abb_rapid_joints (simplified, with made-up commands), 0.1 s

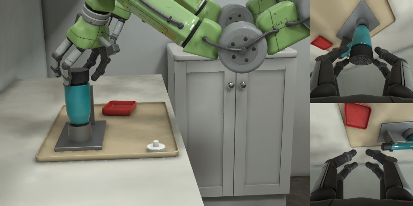R joints 4 -11 67 73 134 130 41, 578 -231 205, 44 -1 -90, 3 100 0, 21, tips 18 -19 146, 18 18 147, -18 18 147, -18 -18 147. L joints -11 15 34 76 154 124 18, 626 19 175, 34 -36 -87, 72 69 0, 62, tips 18 39 147, 18 -39 147, -18 -40 147, -18 39 146. Torso joints 708. Base. Camera 492 1083 384, -4 -96 -26, -100 5 -2
T_ROB_R: MoveAbsJ [4.4,-11.0,67.4,73.2,134.3,130.0,41.0], v10, fine, tool0;
T_ROB_R: g_MoveTo 20.7;
T_ROB_R: Set_thumb [18.4,-18.6,146.4];
T_ROB_R: Set_index [18.4,18.1,146.7];
T_ROB_R: Set_middle [-18.4,18.1,146.7];
T_ROB_R: Set_ring [-18.4,-18.1,146.7];
T_ROB_L: MoveAbsJ [-10.9,15.3,33.9,75.7,153.9,123.6,18.2], v10, fine, tool0;
T_ROB_L: g_MoveTo 62.4;
T_ROB_L: Set_thumb [18.3,39.2,146.7];
T_ROB_L: Set_index [18.4,-39.1,146.7];
T_ROB_L: Set_middle [-18.4,-39.6,146.9];
T_ROB_L: Set_ring [-18.4,39.4,146.5];
Set_torso [707.8];
Set_base [0.0,0.0,0.0];

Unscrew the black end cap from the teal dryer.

T_ROB_R: MoveAbsJ [4.4,-11.1,67.4,73.2,134.2,130.0,41.0], v10, fine, tool0;
T_ROB_R: g_MoveTo 21.0;
T_ROB_R: Set_thumb [18.4,-18.2,147.1];
T_ROB_R: Set_index [18.4,18.4,146.8];
T_ROB_R: Set_middle [-18.4,18.4,146.8];
T_ROB_R: Set_ring [-18.4,-18.4,146.8];
T_ROB_L: MoveAbsJ [-7.5,20.5,33.5,67.4,159.1,128.9,-3.4], v400, fine, tool0;
T_ROB_L: g_MoveTo 45.1;
T_ROB_L: Set_thumb [18.3,29.0,146.7];
T_ROB_L: Set_index [18.4,-29.0,146.7];
T_ROB_L: Set_middle [-18.4,-29.4,146.9];
T_ROB_L: Set_ring [-18.4,29.3,146.5];
Set_base [0.1,0.0,0.0];
